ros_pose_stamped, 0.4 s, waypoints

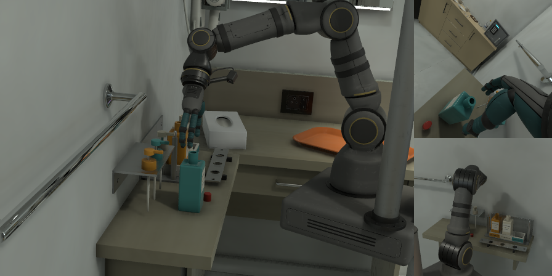R 339 325 164, 0 0 -100, -34 94 0, 72, tips 13 -3 104, 18 81 105, 3 82 105. Base. Camera -360 1397 571, 50 -81 -30, -84 -54 5
pose: {position: {x: 0.3393, y: 0.3254, z: 0.1641}, orientation: {x: -0.171, y: 0.985, z: 0.001, w: 0.001}}
gripper: {position: 0.0724}
thumb: {thumb_x: 0.0130, thumb_y: -0.0035, thumb_z: 0.1042}
index: {index_x: 0.0182, index_y: 0.0813, index_z: 0.1053}
middle: {middle_x: 0.0031, middle_y: 0.0818, middle_z: 0.1048}
base: {forward: 0.0000, left: 0.0000, turn_left: 0.000}

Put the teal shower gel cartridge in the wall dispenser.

pose: {position: {x: 0.3303, y: 0.3361, z: 0.1511}, orientation: {x: -0.208, y: 0.978, z: 0.001, w: 0.001}}
gripper: {position: 0.0730}
thumb: {thumb_x: 0.0131, thumb_y: -0.0033, thumb_z: 0.1042}
index: {index_x: 0.0182, index_y: 0.0812, index_z: 0.1053}
middle: {middle_x: 0.0032, middle_y: 0.0820, middle_z: 0.1048}
base: {forward: 0.0000, left: -0.0001, turn_left: 0.000}
